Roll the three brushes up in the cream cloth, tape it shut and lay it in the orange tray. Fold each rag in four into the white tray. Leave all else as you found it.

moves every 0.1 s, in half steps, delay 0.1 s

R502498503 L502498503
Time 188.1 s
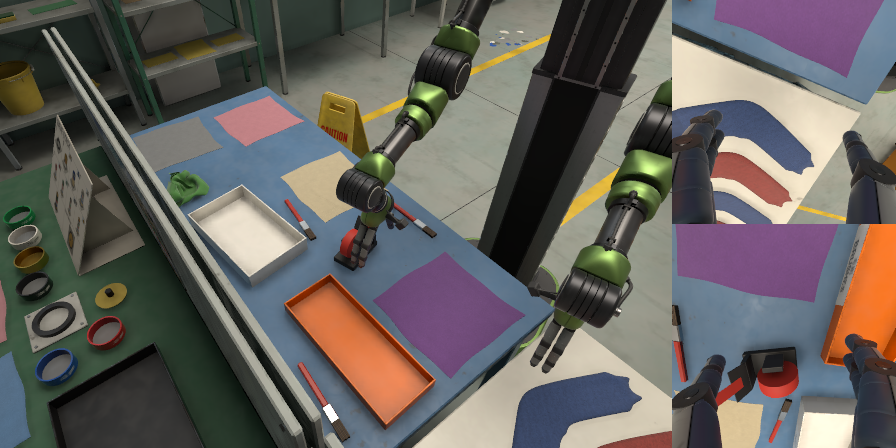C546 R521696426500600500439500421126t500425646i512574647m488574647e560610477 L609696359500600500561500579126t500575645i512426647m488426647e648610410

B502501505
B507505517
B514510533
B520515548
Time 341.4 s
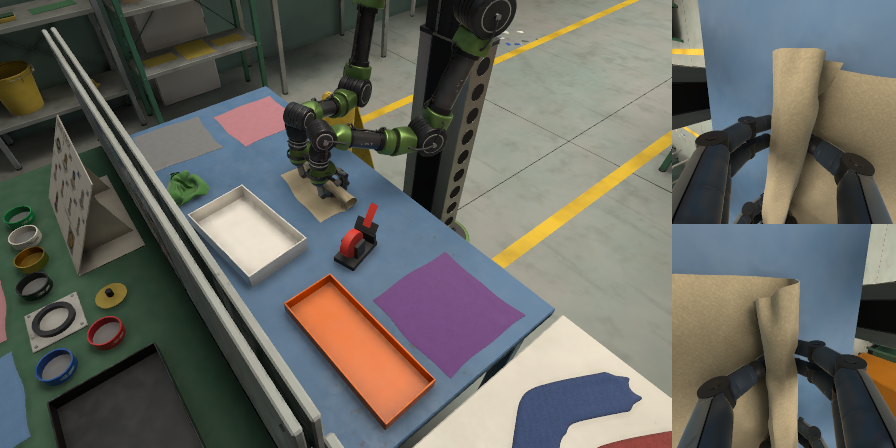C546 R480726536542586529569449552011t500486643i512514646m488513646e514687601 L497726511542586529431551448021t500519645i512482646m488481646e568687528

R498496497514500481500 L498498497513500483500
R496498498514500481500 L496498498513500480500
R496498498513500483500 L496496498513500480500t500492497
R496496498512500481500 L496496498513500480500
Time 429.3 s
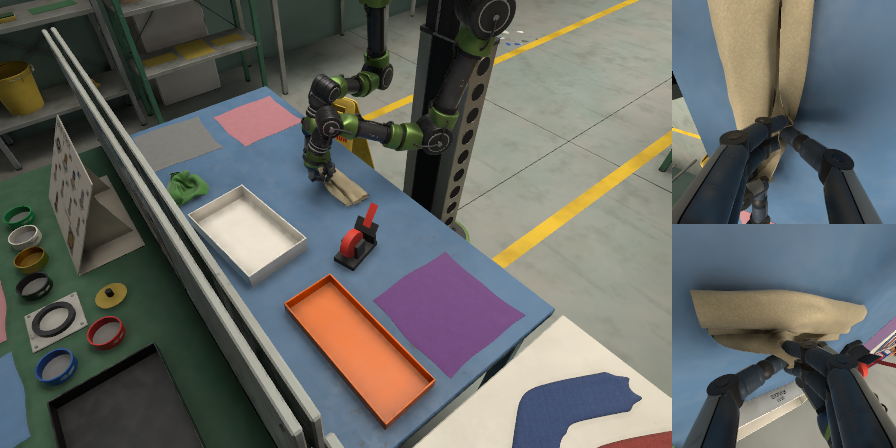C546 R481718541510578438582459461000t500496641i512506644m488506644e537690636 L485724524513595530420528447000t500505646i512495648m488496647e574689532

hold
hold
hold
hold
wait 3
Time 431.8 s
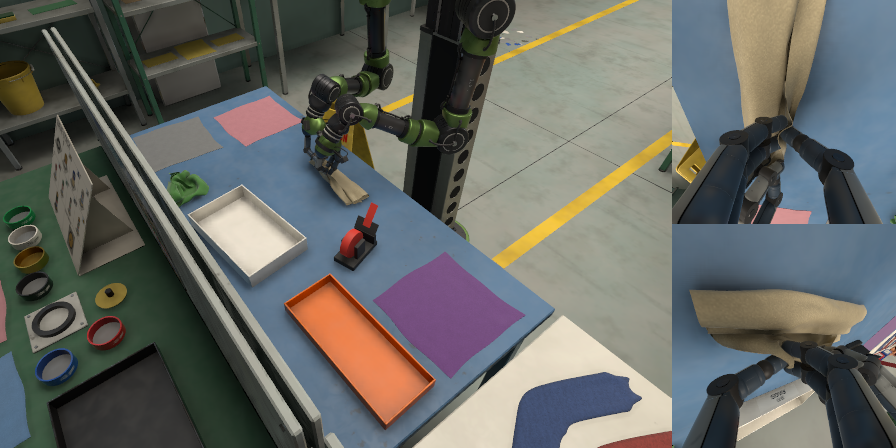C546 R481718541510578438582459461000t500496641i512506644m488506644e537690636 L489716525492598520420505440000t500505646i512495648m488496647e588691535

hold
L503498501
hold
hold
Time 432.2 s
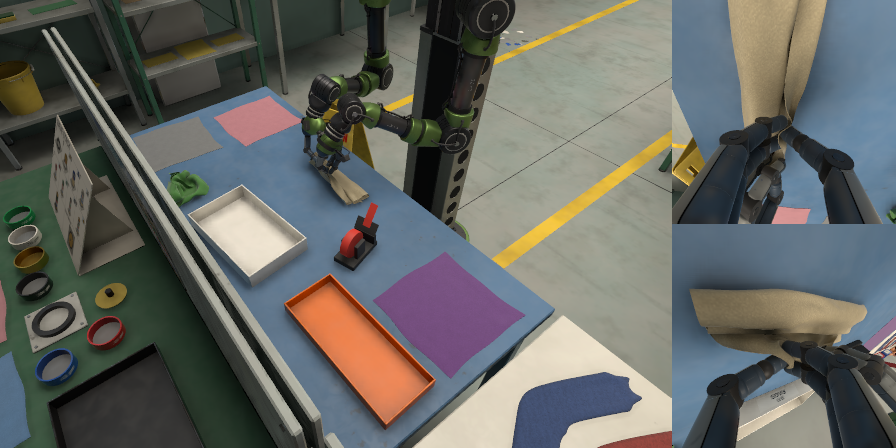C546 R481718541510578438582459461000t500496641i512506644m488506644e537690636 L489716525490598519420503440000t500505646i512495648m488496647e589691536

hold
hold
hold
hold
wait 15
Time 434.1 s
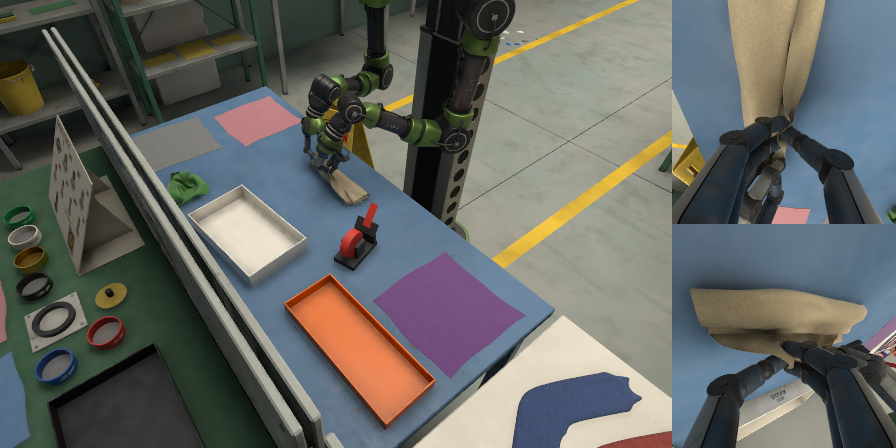C546 R481718541510578438582459461000t500496641i512506644m488506644e537690636 L489716525490598519420503440000t500505646i512495648m488496647e589691536

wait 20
L503498501499500503500
R502498503498500501500 L504498502498500504500
R505498504496500505500 L509498506494498509500
R509498506494500506500 L513498509491498513500
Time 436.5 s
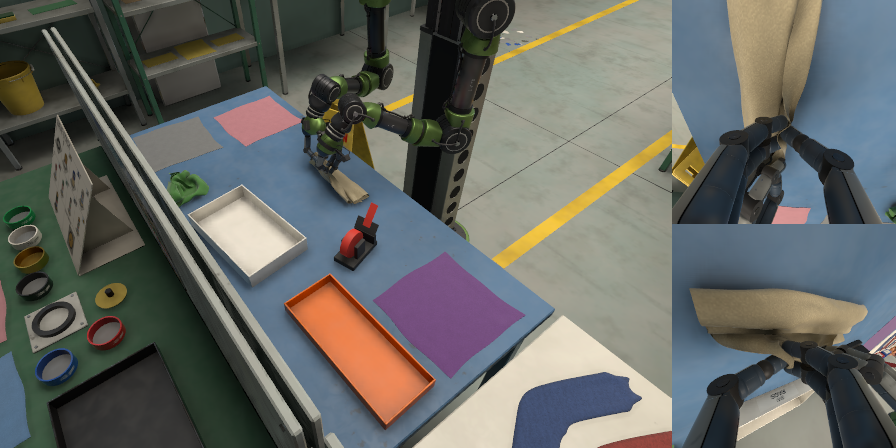C546 R481718541510578438583459462000t500496641i512506644m488506644e537690637 L489716526489598518420502440000t500505646i512495648m488496647e590691536

R510498508493500507500 L514498510489496516500
R513498509491500508500 L516496511487496517500
R513500509489500509500 L517498513486496519500
R513500509489500509500 L517500513485496521500
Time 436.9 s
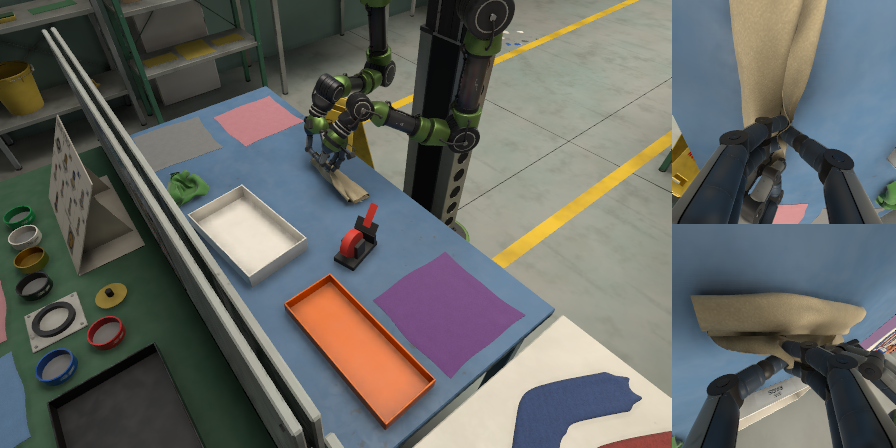C546 R482718542508576435584460463000t500496641i512506644m488506644e539689641 L491715527481597512421492439000t500505646i512495648m488496647e597691536

R511502510489500509500 L517502513485496521500
R511502510489500509500 L517504513485494521500
R513502509489500509500 L516504514485494521500
R514504510489500509500 L516506514485494521500
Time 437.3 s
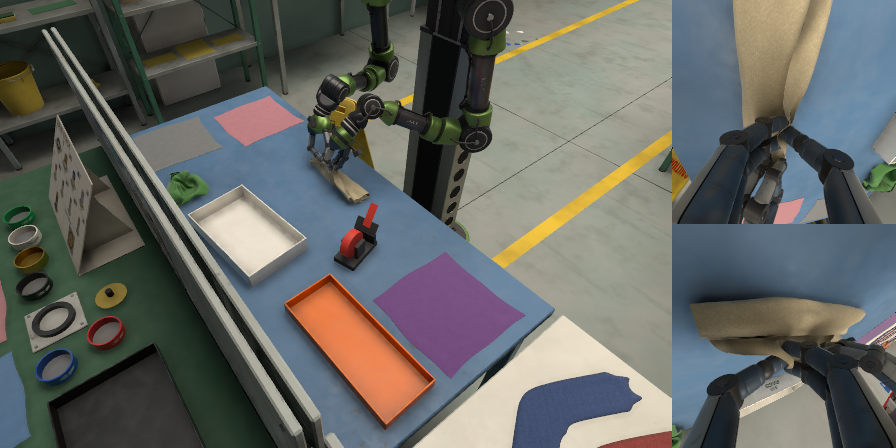C546 R483718543504572430586462466000t500496641i512506644m488506644e543688647 L493716529469595502425477438000t500505646i512495648m488496647e606691536

R513504509488502507500 L515506512485496521500
R513506509488502507500 L516508511485496521500
R513506509489500509500 L516510511485496521500
R513506509491500508500 L516512511484494520500
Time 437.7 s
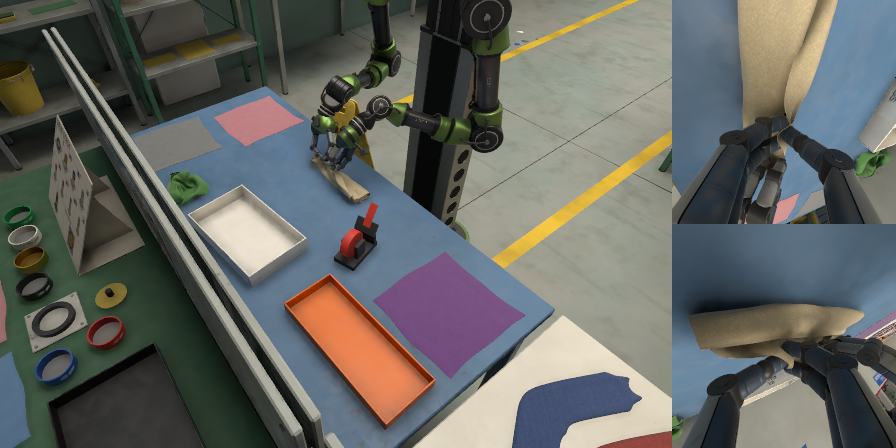C546 R486719544500567425588465468000t500496641i512506644m488506644e546686653 L496717531456590492431461439000t500505646i512495649m488496647e615689533

R511508510491500508500 L515512512486494519500
R510508508491500508500 L515512512487494520500
R511510510491500508500 L514514510487494520500
R510508508491500508500 L514514510485496521500
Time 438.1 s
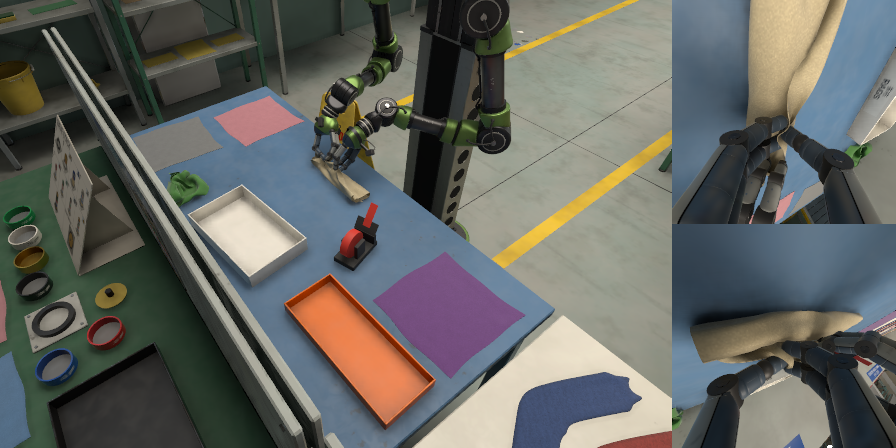C546 R487720546497562422590467470000t500496641i512506644m488506644e548683658 L498719533447583482439448440000t500505646i512495649m488496647e620688529

R510508508490500506500 L513514509486496519500
R509506506492500505500 L513512509487496517500
R508506505493500504500 L509510506491496513500
R505504504 L505506504494498509500
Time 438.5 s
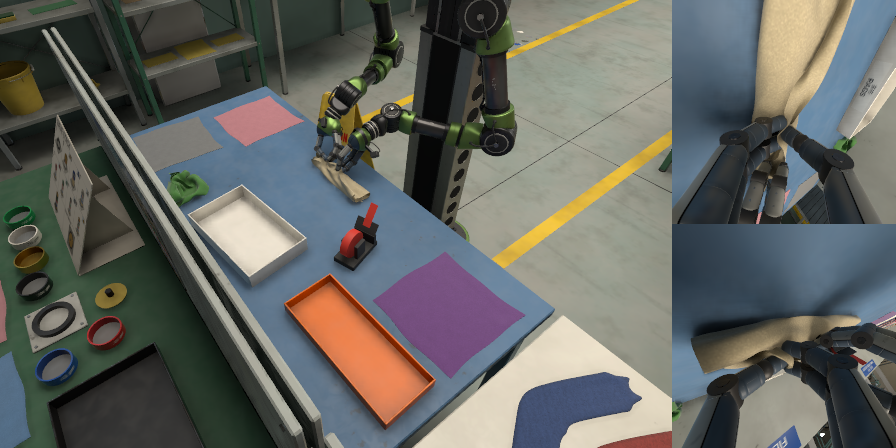C546 R489721547494558419591469472000t500496641i512506644m488506644e549681662 L500721534439575474447437444000t500504646i512495649m488496647e622687525

hold
hold
L500504500
hold
hold
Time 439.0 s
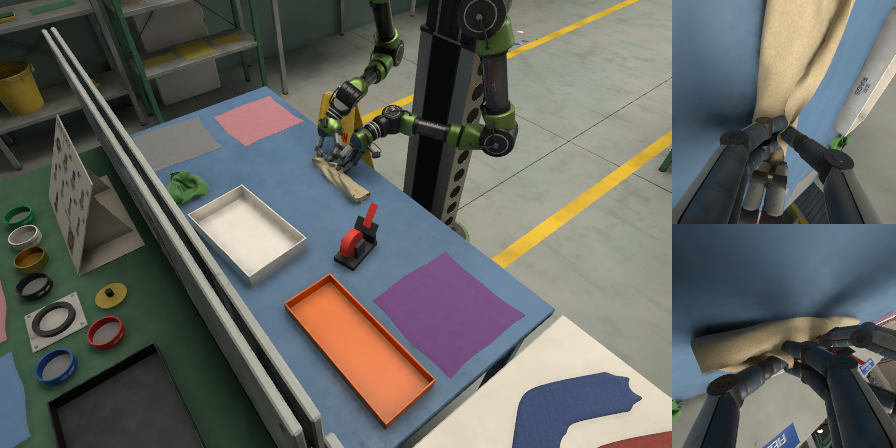C546 R489722547494557418591470472000t500496641i512506644m488506644e550680663 L500721534437572472449434445000t500504646i512496648m488496647e622686524

hold
R500500500
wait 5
Rt500507497i500492497m500493497
Rt500504499i500495498m500496498
Rt500501500i500497499m500498499
Rt500500501i500498500m500499500
Rt500499501i500499500m500500501
Rt500498502
hold
Ri500499500
hold
hold
R497500507
R493500511
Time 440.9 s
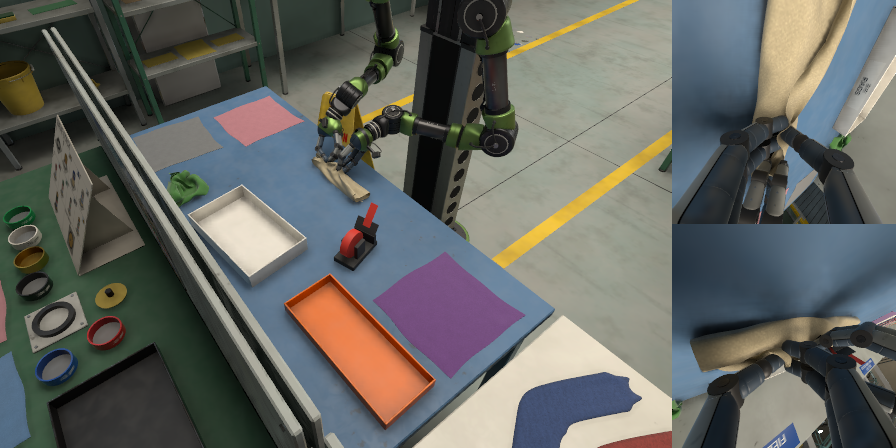C546 R489722547494557418591470472000t500493644i512506645m488507646e550680663 L500721534437572472449434445000t500504646i512496648m488496647e622686524

R491498515
R489498516
R490498518
R488498519
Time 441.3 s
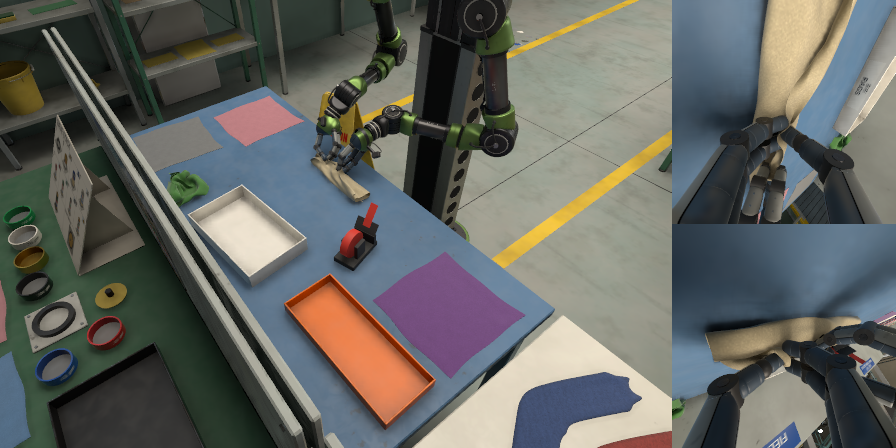C546 R488722550494557418591470472000t500493644i512507646m488507646e552680663 L500721534437572472449434445000t500504646i512496648m488496647e622687524

R487498517
R487498517
R489500516t500500501
R489500516
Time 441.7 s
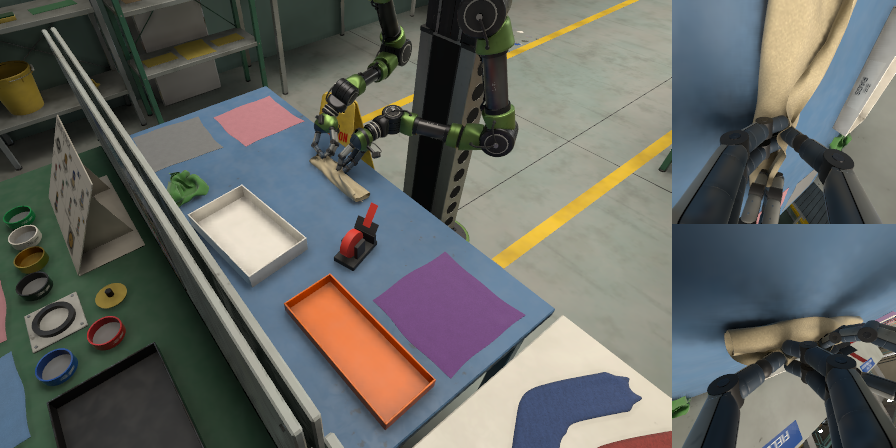C546 R486721553494557418591470472000t500493644i512507646m488507646e556679662 L500721534437572472449434445000t500504646i512496648m488496647e622687524

R490500518
R490498518
R490498518t500501500i500499500
R489498516
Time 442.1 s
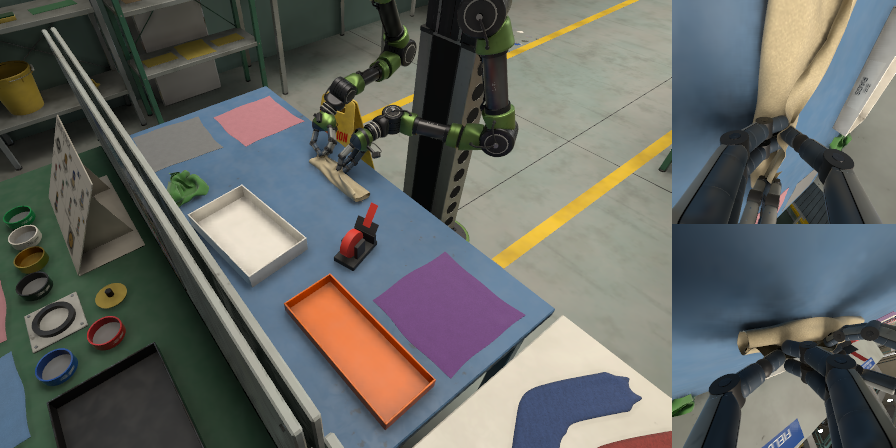C546 R484721556494557418591470472000t500493645i512506646m488507646e560678660 L500721534437572472449434445000t500504646i512496648m488496647e622686524

R489500516
R489500516m500499500
hold
Ri500499500
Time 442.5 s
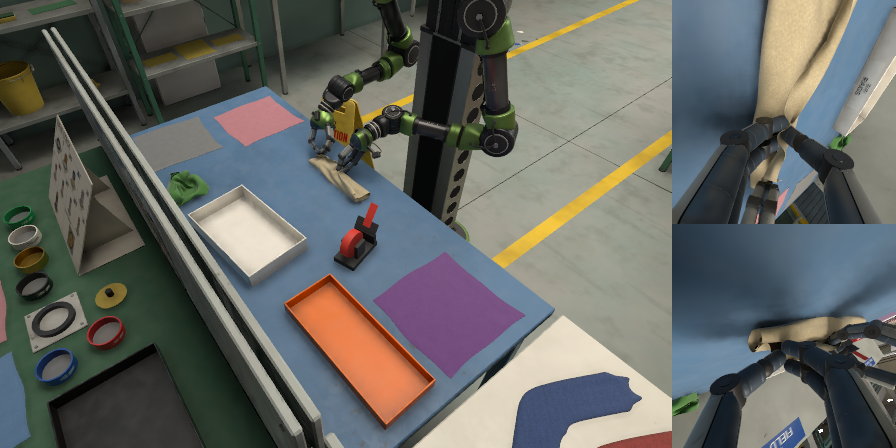C546 R482721558494557418591470472000t500494645i512506646m488507646e564678658 L500721534437572472449434445000t500504646i512496648m488496647e622686524

R498498501
hold
Rt500501500m500499500
L500500500500500500500
hold
Ri500499500
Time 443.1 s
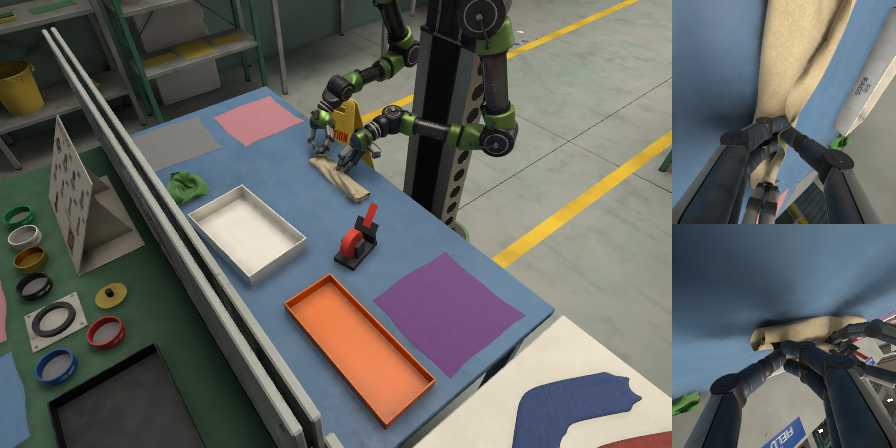C546 R482721559494557418591470472000t500494645i512505646m488506646e565678657 L500721534437572472449434445000t500504646i512496648m488496647e622686524

Rm500499500
Rt500501499
Lt500483491i500516492m500513494
Ri500499500 Lt500484492i500515493m500512495
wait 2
Lt500485493i500514493m500511495
Lt500489495i500511495m500507496
Lt500490496i500510496m500507497
hold
Lt500489495i500511495
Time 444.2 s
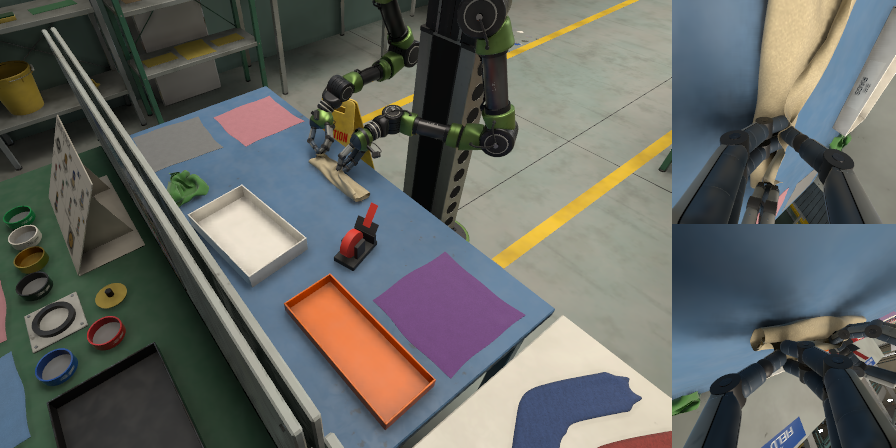C546 R482721559494557418591470472000t500494644i512505646m488505646e565678657 L500721534437572472449434445000t500505646i512496648m488496647e622686524

Lt500488494i500512494m500509496
Lt500486493i500513493m500510495
Lt500485493i500514493m500511495
Lt500483491i500516492m500513494
Lt500482491i500517492m500514494
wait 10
Lt500482490
hold
hold
Lm500513493
hold
hold
hold
hold
Lt500484492i500515493m500512495
Lt500483491i500516492m500513494
Lt500482491
hold
hold
hold
hold
hold
R501498502
R499496503503498501500
R497490507507496500500t500499500i500501500m500501500
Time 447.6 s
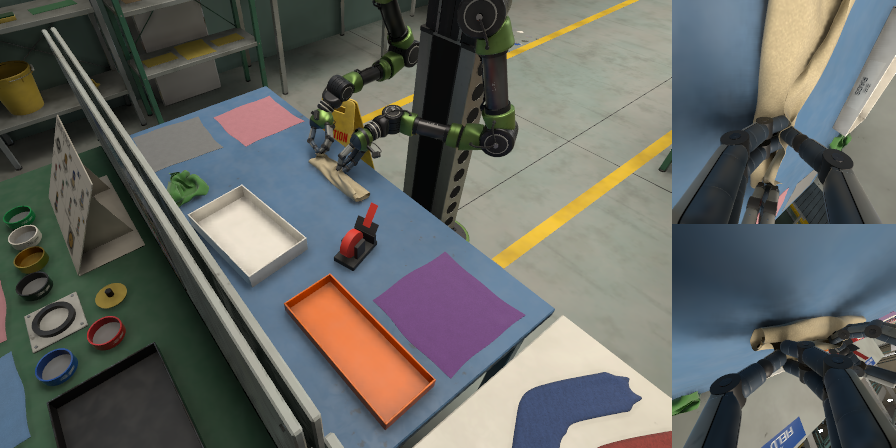C546 R482721559494557418591470472000t500494644i512505646m488505646e565678657 L500721534437572472449434445000t500504646i512496648m488496647e622686524

R495486510510492501500t500496500i500504500m500503500
R496482512514490503500t500492501i500508500m500508500 Lt500484492i500515493m500512494
R498482511517488504500t500495501i500506501m500505501 Lt500486493i500514493m500511495
R500480504519486507500t500492501i500509501m500509501 Lt500484492i500515493m500512494
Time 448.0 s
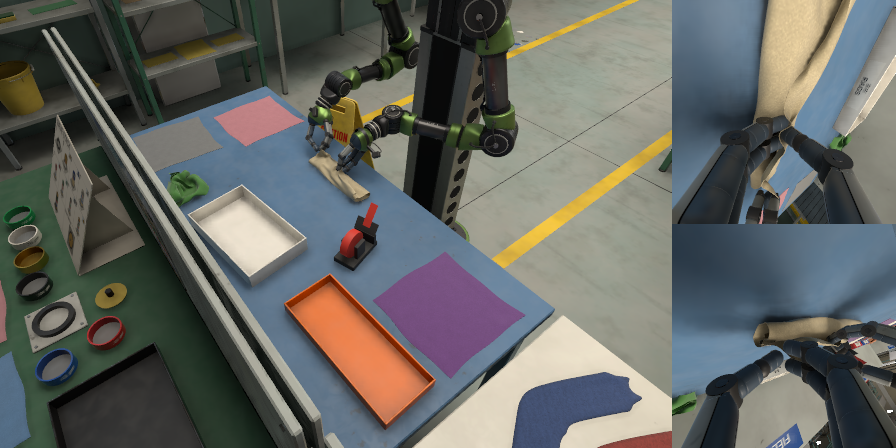C546 R481719561497562422593472474003t500489645i512509646m488509646e565678655 L500721534437572472449434445000t500504646i512496648m488496647e622686524

R500482500520482509500t500496500i500505500m500505500 Lt500483491i500516492m500513494
R502482496522480512500t500493500i500507500m500508500 Lt500482490m500514493
R505484492523480514500t500497500i500503500m500503500
R505486490525480513500t500493500i500506500m500506500
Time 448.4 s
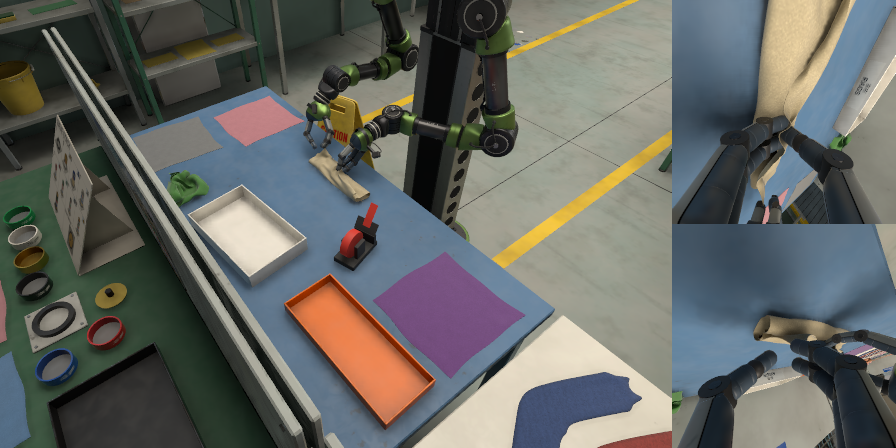C546 R481716561500570428596479480015t500484645i512515647m488515646e562680654 L500721534437572472449434445000t500504646i512496648m488496647e622687524

R506486487523480514500t500496500i500504500 Lt500483491i500515492m500512494
R506486487523478514500t500493500i500507500m500507500 Lt500482490i500517491m500514493
R508486486524478516500t500497500i500504500m500504500 Lt500486494i500513494m500510496
R508488486522478517500t500494500i500506500m500506500 Lt500490496i500510496m500507497
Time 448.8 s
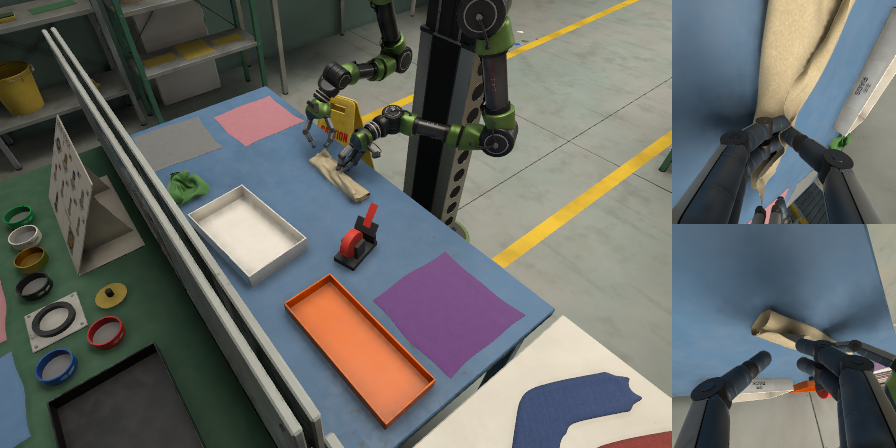C546 R482714559502580440599491491028t500476645i512522647m488522647e556682654 L500721534437572472449434445000t500504646i512496648m488496647e622686524

R509490485522478517500t500497500 Li500510495
R509494485521476518500t500495500i500505500m500505500 Lt500488494i500512494m500509496
R509496485517474520500 Lt500486493i500513494m500510495
R509500485516472521500t500495500i500504500m500504500 Lt500485492i500514493m500512494
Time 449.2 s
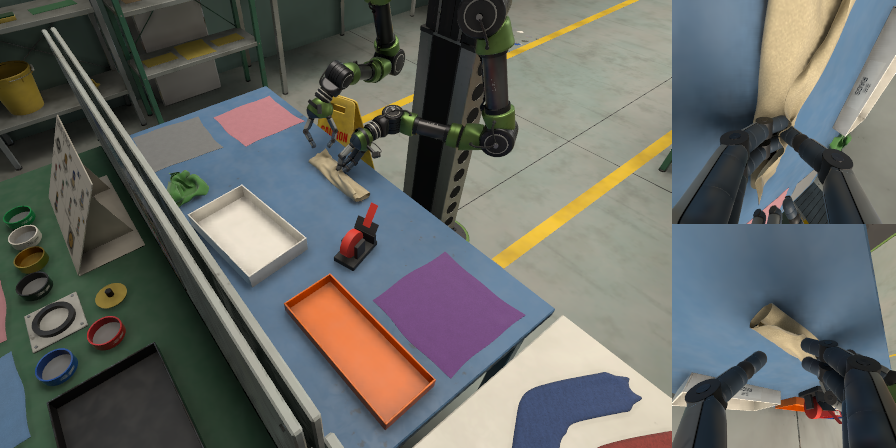C546 R483713557501587450600500502037t500472646i512527647m488527647e549685653 L500721534437572472449434445000t500505646i512496648m488496647e622686524

R511502484512472523500i500504500m500504500 Lt500483491i500516492m500513494
R513504483512472523500t500496500i500504500m500504500 Lt500482490m500514493
R514506484511472524500t500497500i500504500m500504500 Lt500486493i500513494m500510495
R513506483511470524500t500497500i500503500m500503500 Lt500490496i500510496m500507497
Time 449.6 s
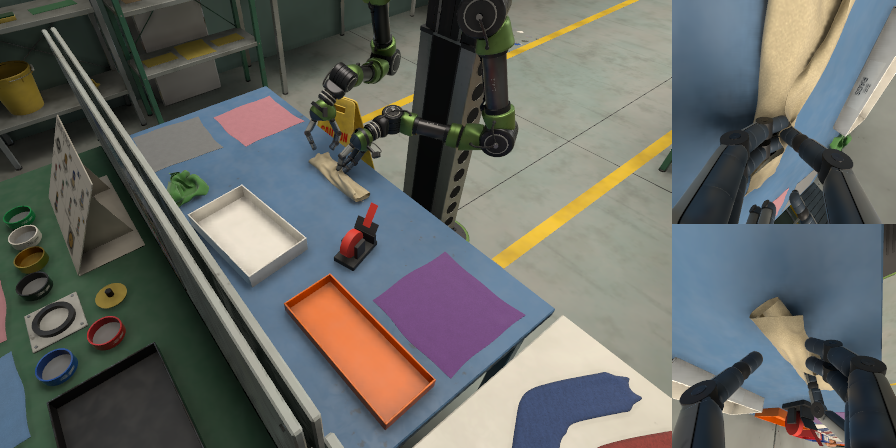C546 R485713554496591458597514521047t500467646i512531647m488531647e546685654 L500721534437572472449434445000t500504646i512496648m488496647e622687524

R514506484511470524500t500497500i500504500m500504500
R512506485509472522500t500497500 Lt500489495i500511495m500508496
R510506486508476521500 Lt500487493i500512494m500510495
R508504490505482516500 Lt500486493i500514494m500511495
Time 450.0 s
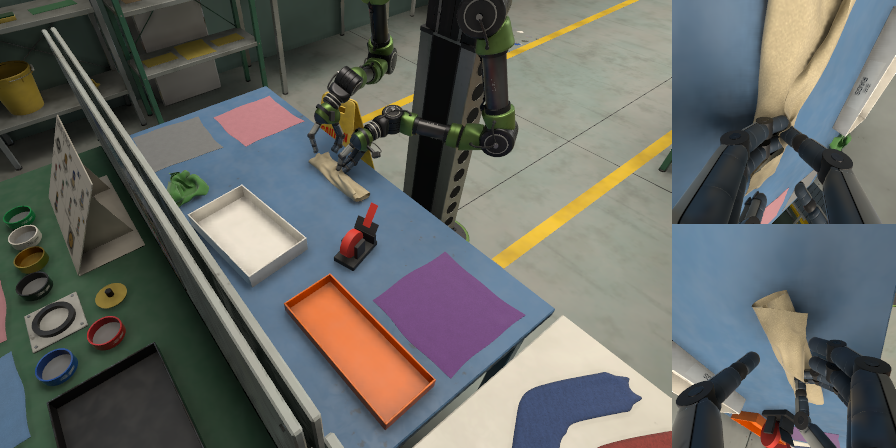C546 R487714552490592463589525539054t500464646i512535647m488535647e543685656 L500721534437572472449434445000t500504646i512496648m488495647e622686524

R505502492502488511500 Lt500484492i500515493m500512494
R502500496502494506500 Lt500489495i500511495m500508496
Lt500490496i500510496m500507497
hold
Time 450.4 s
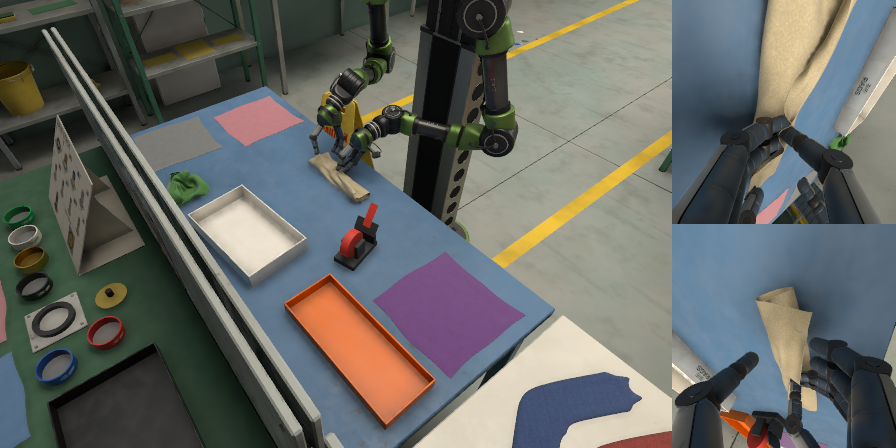C546 R488715550487592464584530545055t500463645i512536647m488536647e542685657 L500721534437572472449434445000t500504646i512496648m488496647e622686524

Lt500489495i500511495m500509496
Lt500487493i500512494m500510495
Lt500485493i500514494m500511495
Lt500485492i500514493m500512494
Lt500486493i500513494m500510495
Lt500485492i500514493m500512494
Lt500488495i500511495m500509496
Lt500488494
Lt500490495i500510495m500508496
hold
Lt500488494i500512495m500509496
Lt500490496i500510496m500507497
hold
Lt500489495i500511495m500508496
Lt500487493i500512494m500510495
Lt500485493i500514494m500511495
Lt500486493i500513494
Lt500490496i500510496m500507497
Lt500489495i500511495m500508496
Li500510495
Lt500488494i500512494m500509496
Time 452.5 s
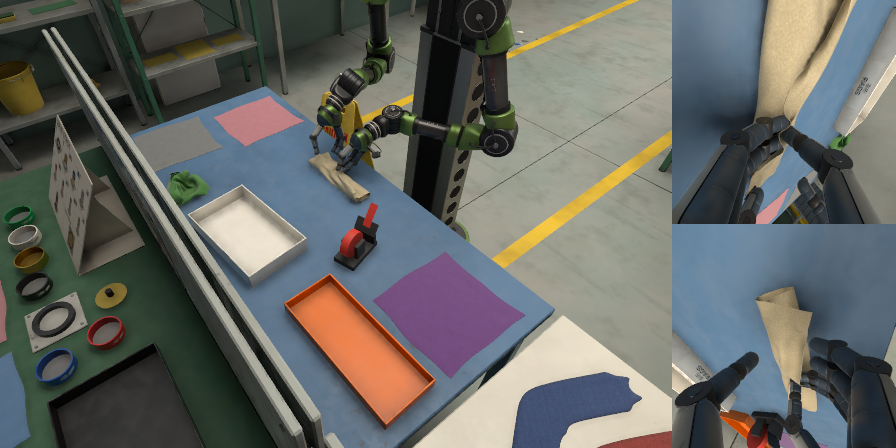C546 R488715550486592464584530545055t500463645i512536647m488536647e541685657 L500721534437572472449434445000t500505646i512496648m488496647e622686524

Lt500486493i500513494m500510495
hold
Lt500490496i500510496m500507497
hold
Lt500490495i500510495
Lt500488494i500512494m500509496
Lt500486493i500513494m500511495
Lt500490496i500510496m500508497
Lt500490495i500510495
Lt500488494i500512495m500509496
Lt500486493i500513494m500510495
Lt500490495i500510495m500508496
Lt500489495i500511495
Lt500487494i500512495m500510496
Lt500490496i500510496m500507497
Lt500489495i500511495m500508496
Lt500487493i500512494m500510495
Lt500485493i500514494m500511495
Lt500486493i500513494
Lt500490496i500510496m500507497
Lt500489495i500511495m500508496
Lt500488494m500509496
R504502500499498498500 Lt500486493i500513494m500510495
R506504498501498497500t500501500i500499500m500499500 Lt500484492i500514493m500511494
R512508497502496496500t500503500i500498500m500498500 Lt500483491i500515492m500513494
R516512495504496495500t500504500i500496500m500496500 Lt500482490i500517491m500514493
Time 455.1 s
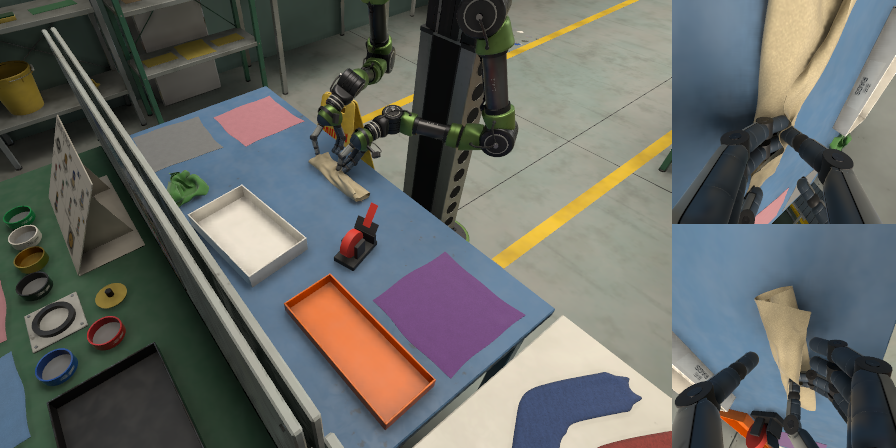C546 R488715550487592464584529546055t500463645i512536647m488536647e542685657 L500721534437572472449434445000t500505646i512496648m488496647e622686524

R519516493505494492500i500497500m500498500 Lt500486493i500513494m500510495
R522520493505494492500t500503500i500497500m500497500 Lt500490496i500509496m500507497
R523522492505494492500t500501500i500499500m500499500
R522522493505496492500t500503500i500497500m500497500
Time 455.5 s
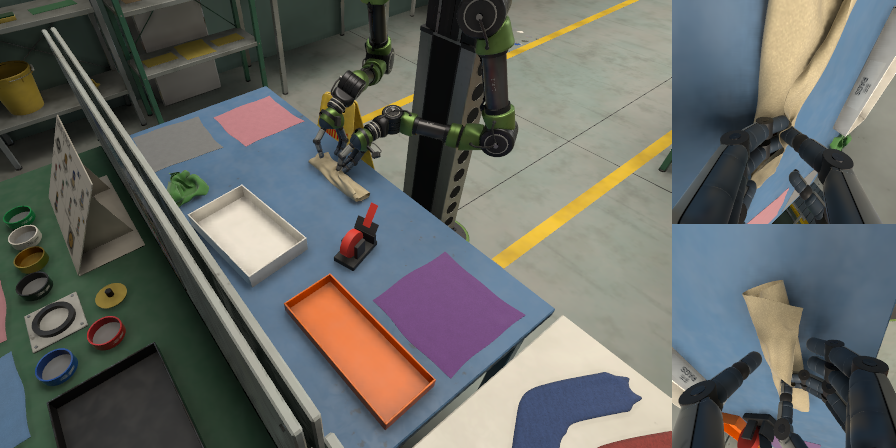C546 R491718549492594466584525549048t500467646i512532647m488533647e540685656 L500721534437572472449434445000t500505646i512496648m488496647e622687524

R518522495503496493500t500503500i500496500m500496500
R514520496t500503499i500497499m500498499
R512514497502498496500t500503499i500497499m500498499
R508510497t500502500i500498500m500499500 Lt500488495i500511495m500509496
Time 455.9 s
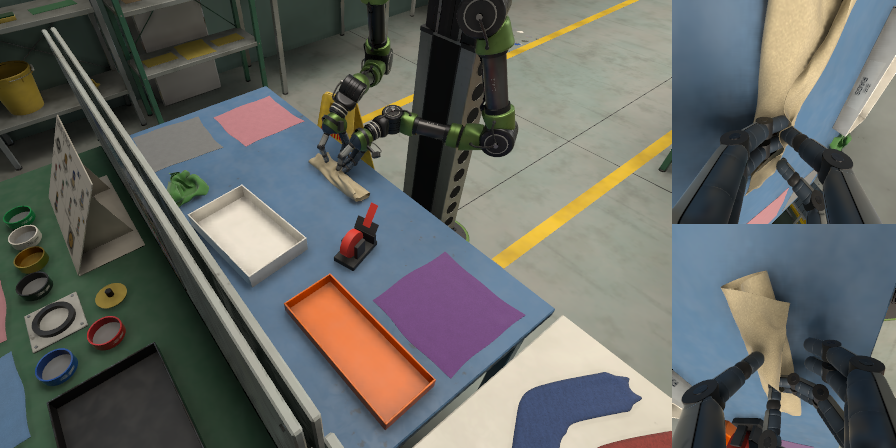C546 R494721548496595468583521551043t500470646i512530647m488530647e539685656 L500721534437572472449434445000t500505646i512496648m488495647e622686524

Rt500500501i500500501 Lt500487493i500512494m500510495
Lt500489494i500511495m500509496
Rt500499500 Lt500487493i500512494m500510495
Lt500489495i500511495m500508496
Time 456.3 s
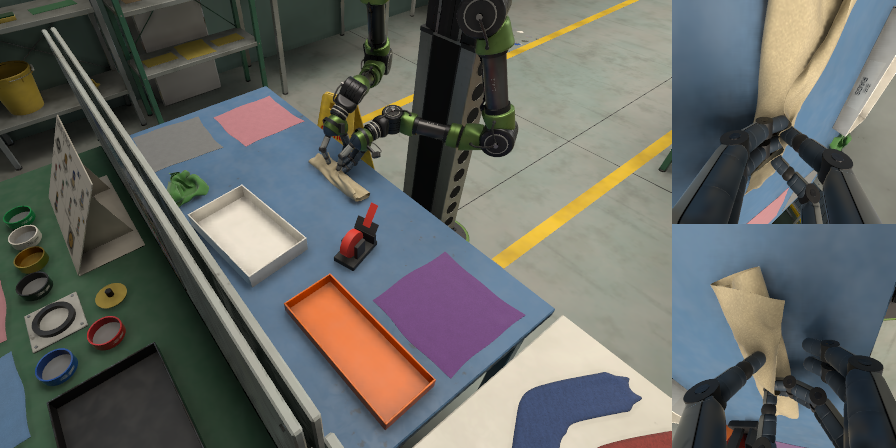C546 R496723548497595469583520552040t500471645i512528647m488529646e539686656 L500721534437572472449434445000t500504646i512496648m488496647e622687524

Lt500490496i500510496m500507497
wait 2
R501504502 Lt500488495i500511495m500508497
R501506502 Lt500487494i500512494m500510496
R500508500 Lt500485493i500514494m500511495
R500508500 Lt500486493i500513494m500510495
R500500500 L500500500t500490496i500510496m500507497
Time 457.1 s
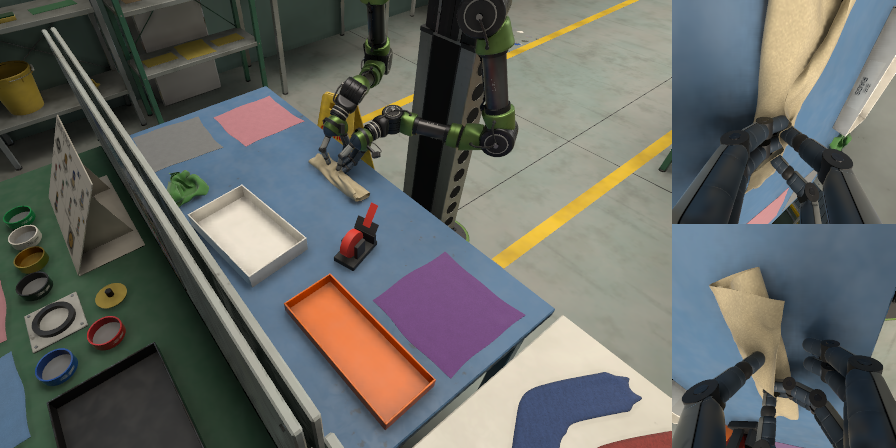C546 R496723548497595468583520552041t500471645i512529647m488529646e539685656 L500721534437572472449434445000t500505646i512496648m488496647e622686524

hold
Rt500500501
L500500500t500490495i500510495
hold
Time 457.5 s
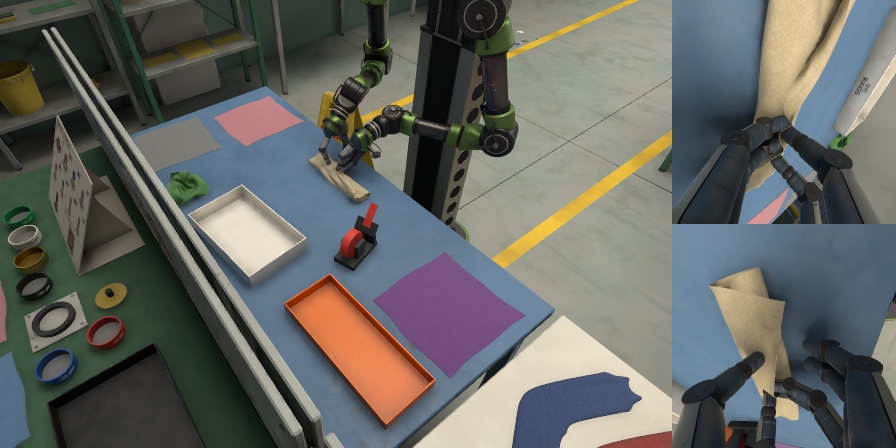C546 R496723548497595468583520552041t500470645i512529647m488529646e539685656 L500721534437572472449434445000t500505647i512496649m488495647e622687524

hold
hold
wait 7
Rt500500499
hold
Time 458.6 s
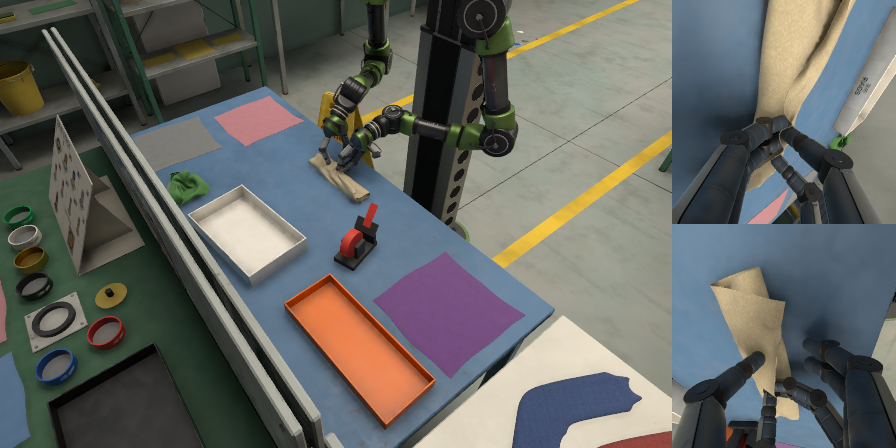C546 R496723548497595468583520552041t500471646i512529647m488529646e539686656 L500721534437572472449434445000t500505646i512496648m488496647e622686524

hold
hold
hold
hold
Rt500500501
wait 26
Rt500500499
hold
hold
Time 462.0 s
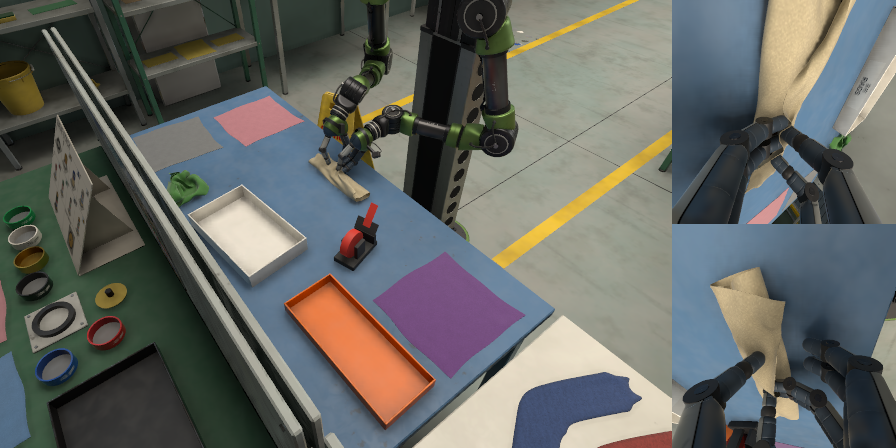C546 R496723548497595469583520552041t500471645i512529647m488529646e539686656 L500721534437572472449434445000t500505646i512496648m488496647e622686524

hold
hold
Rt500500501
hold
Rt500501501
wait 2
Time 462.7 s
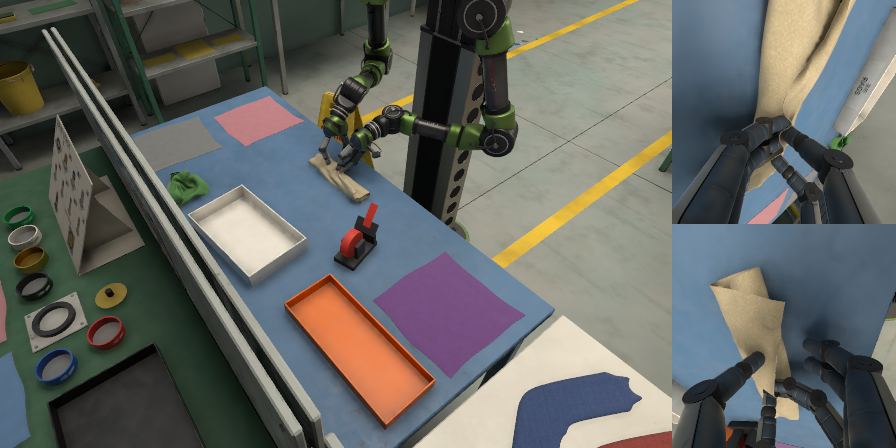C546 R496723548497595468583520552041t500471646i512529647m488529646e539686656 L500721534437572472449434445000t500505646i512496648m488496647e622686524

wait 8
Rt500499500
hold
hold
hold
hold
hold
Rt500501500
hold
hold
hold
hold
hold
L499500498
L495498496t500494496i500506496m500504497
L494496494502500499500t500498498i500502497m500501498
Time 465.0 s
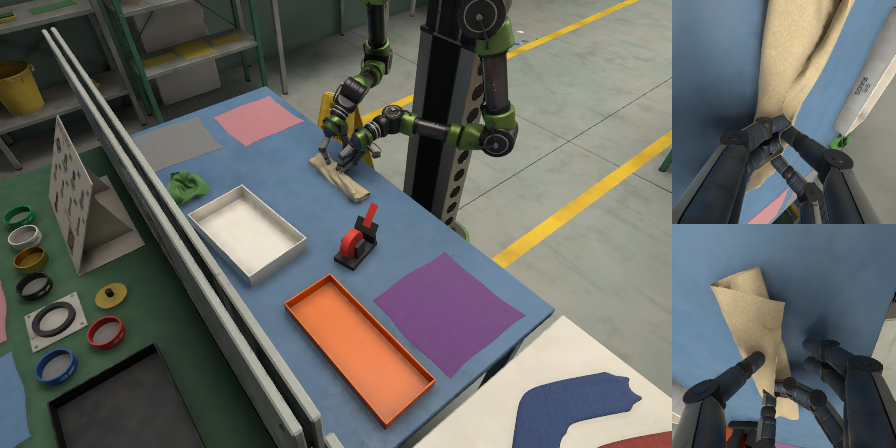C546 R496723548497595468583520552041t500471646i512529647m488529646e539686656 L500721534437572472449434445000t500505646i512496648m488496647e622686524

L493494493502500496500t500507499i500493498m500493499
L492492491t500503500i500498499m500497500
L493492488501500494500t500511500i500491499m500490500
L494492487501500494500t500505500i500495500m500495500
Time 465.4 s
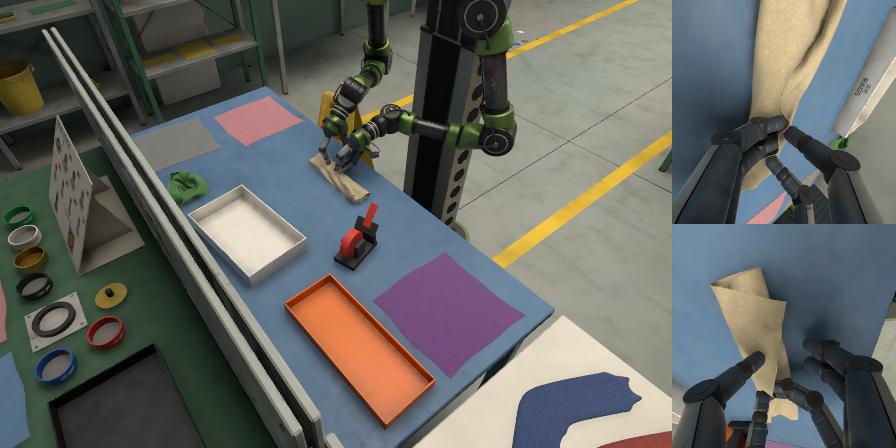C546 R496723548497595468583520552041t500471646i512529647m488529646e539686656 L499720533438574473448436444000t500509645i512492646m488492646e622687525

L496494486501500494500t500507500i500493500m500493500
L496494486501502494500
L497494483500502493500t500504500i500496500m500496500
L498494482500502493500t500503500i500497500m500497500
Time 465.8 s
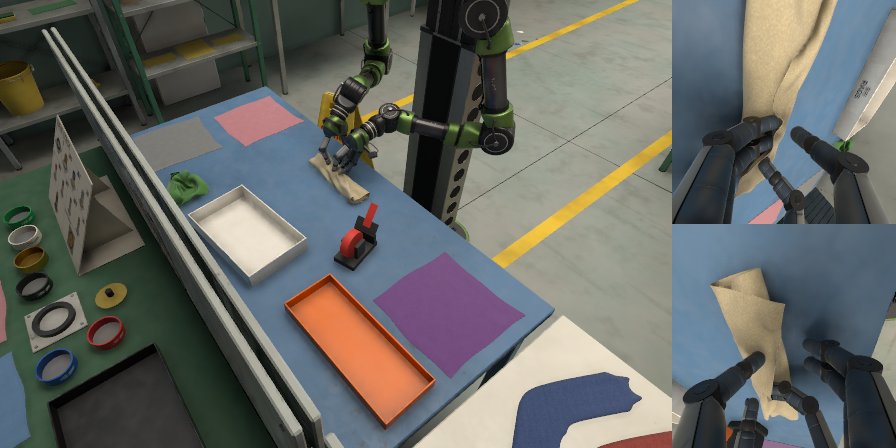C546 R496723548497595468583520552041t500471646i512529647m488529646e539686656 L498719530441576474445438444014t500516645i512485646m488485646e622687527

L502496480502500492500
L503498479502500492500i500498500
L503498479502502492500t500501500
L503496479502502492500t500501500m500499500
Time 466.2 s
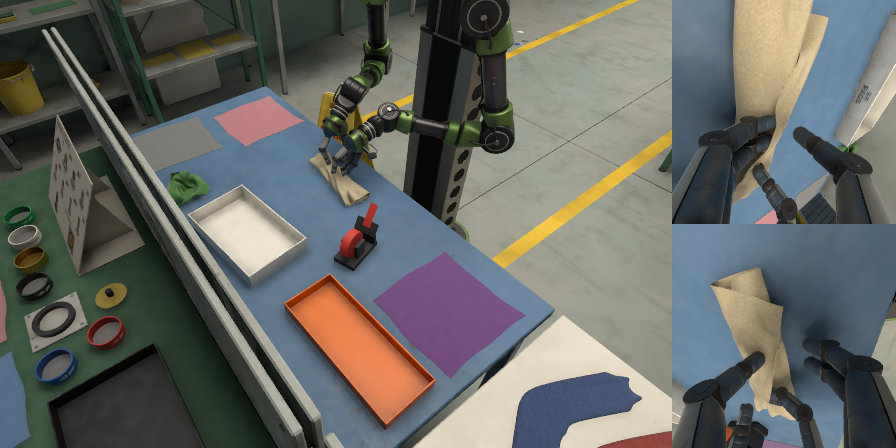C546 R496723548497595468583520552041t500471646i512529647m488529646e539686656 L498719527445579475442442444019t500519645i512483646m488483646e622687529

Rt500500499 L505498478502502492500i500499500
L506498480502500492500t500501500i500499500m500499500
L506500480502500492500
L506498480502500492500
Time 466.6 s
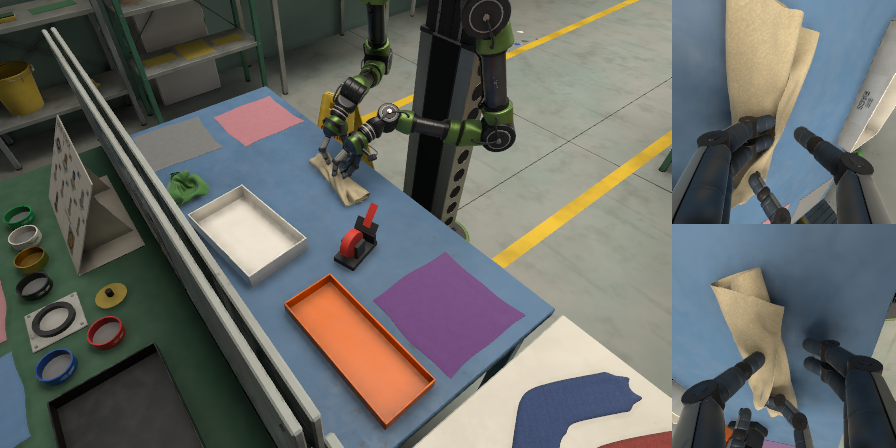C546 R496723548497595469583520552041t500471645i512529647m488529646e539686656 L499719524448582476439445444021t500519645i512482646m488482646e623687531

Rt500500501 L505498478503502493500
L505498478505502492500t500501500i500499500m500499500
L508500479504502491500
L508500479502500492500
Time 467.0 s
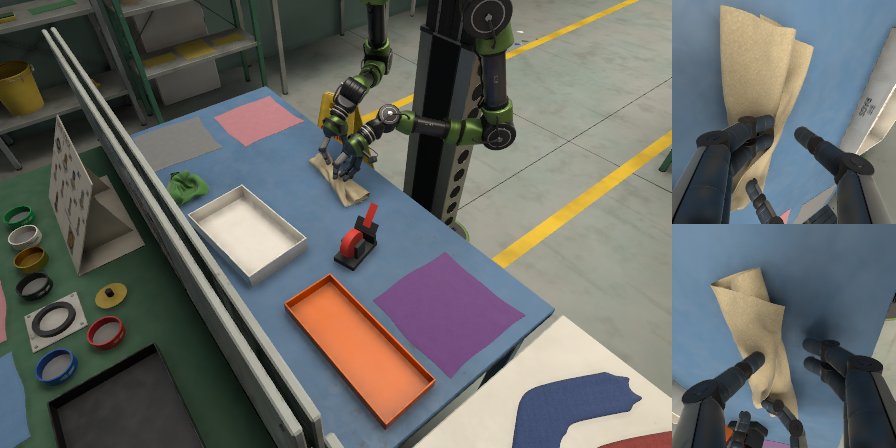C546 R496723548497595469583520552041t500470645i512529647m488529646e539686656 L500719520452585479435449443022t500520645i512481646m488481646e623687533

L508500479502500492500
L506500480502500492500m500499500
L506500480504502491500
L506500480504502491500
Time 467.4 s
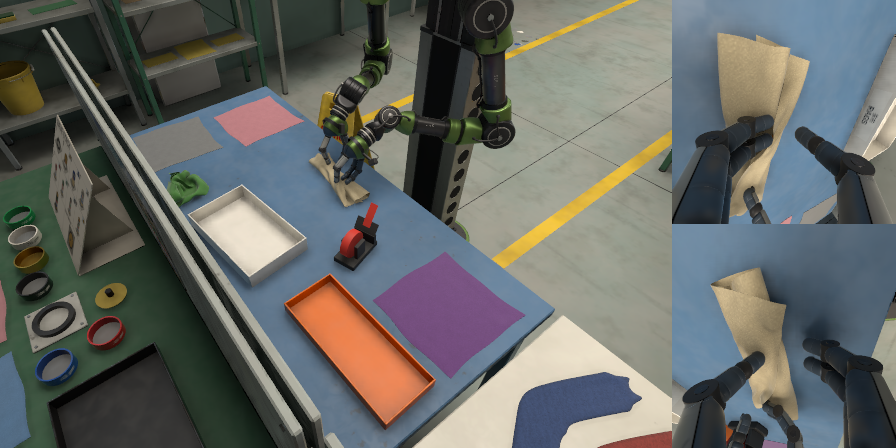C546 R496723548497595468583520552041t500470645i512529647m488529646e539686656 L501719516457588480433454442023t500521646i512481647m488480646e623687536

L508500479502502492500
L508500479503500493500
L509500480503500493500
L509500480503500493500
